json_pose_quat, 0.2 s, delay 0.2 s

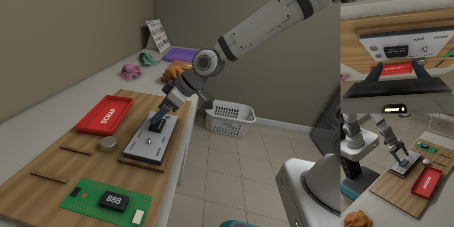R 612 -45 955, 58 0 -81, 0 100 0, 82. Camera 478 432 1258, 17 -84 -52, -97 -24 7
{"arm": {"position": [0.612, -0.045, 0.955], "rotation": [0.307, 0.001, 0.952, 0.000], "gripper": 0.082}}

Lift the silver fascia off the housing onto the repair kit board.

{"arm": {"position": [0.613, -0.044, 0.945]}}
